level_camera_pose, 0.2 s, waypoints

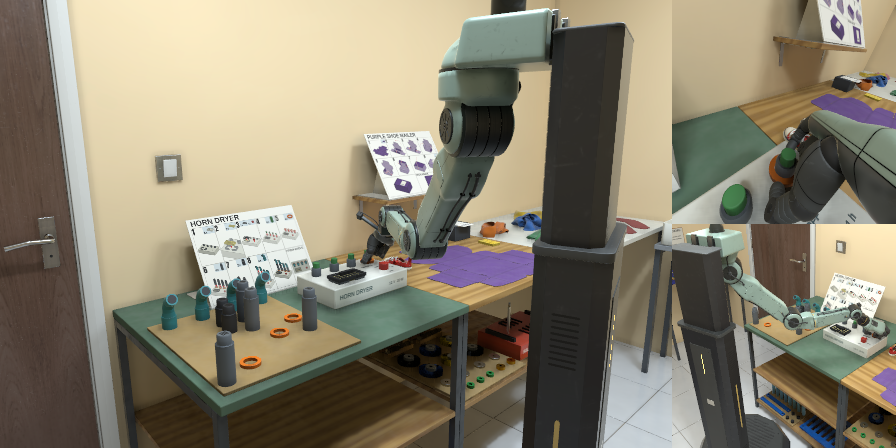R 101 509 1763, -43 89 17, 34 -1 94, 35, tips 22 20 133, 22 93 135, 8 54 77, -13 52 68. Base. Camera 584, 0 21 98, 100 2 0
R525627691457589517534499594035t500500500i500500500m500500500r500500500 B500500500

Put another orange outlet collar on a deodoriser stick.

R525627691457588517534499594036t498499502i499501502m500498509r500497508
